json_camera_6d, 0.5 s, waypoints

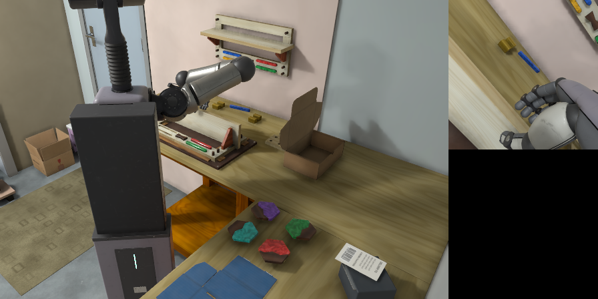R -117 -186 1655, -2 83 56, 61 -43 66, 31, tips 13 17 104, 18 61 105, 4 61 105, -10 61 102. Base. Camera 1728, 1 -85 -53
{"arm": {"position": [-0.117, -0.186, 1.655], "rotation": [-0.793, -0.350, 0.500, 0.610, -0.432, 0.665], "gripper": 0.031, "thumb": [0.013, 0.017, 0.104], "index": [0.018, 0.061, 0.105], "middle": [0.004, 0.061, 0.105], "ring": [-0.010, 0.061, 0.102]}, "base": [0.000, 0.000, 0.000]}

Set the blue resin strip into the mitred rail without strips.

{"arm": {"position": [-0.117, -0.213, 1.638], "rotation": [-0.794, -0.346, 0.499, 0.608, -0.443, 0.659], "gripper": 0.032, "thumb": [0.013, 0.018, 0.104], "index": [0.018, 0.061, 0.105], "middle": [0.003, 0.061, 0.105], "ring": [-0.010, 0.062, 0.102]}, "base": [0.000, 0.000, 0.000]}
